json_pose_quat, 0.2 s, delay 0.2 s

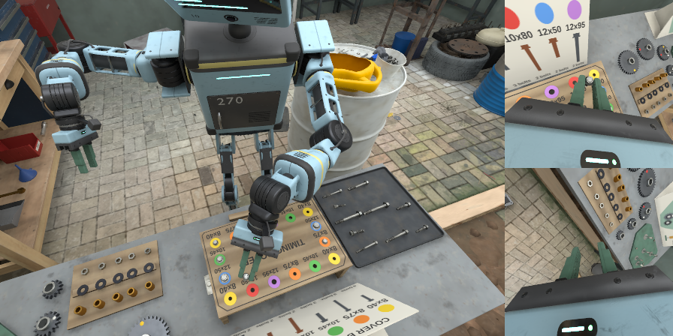R 344 -498 267, 43 0 -90, 89 -16 42, 33. L 691 -43 210, 56 -33 -76, -35 -92 14, 15. Base. Camera 886 -35 838, -64 5 -77, 10 99 -2
{"right": {"position": [0.344, -0.498, 0.267], "rotation": [0.140, 0.744, 0.632, 0.167], "gripper": 0.033}, "left": {"position": [0.691, -0.043, 0.210], "rotation": [0.127, 0.928, -0.146, 0.319], "gripper": 0.015}, "base": [0.000, 0.000, 0.000]}

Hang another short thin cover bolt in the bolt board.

{"right": {"rotation": [0.140, 0.744, 0.632, 0.168]}, "left": {"position": [0.715, -0.087, 0.179], "rotation": [0.102, 0.894, -0.246, 0.361], "gripper": 0.000}}
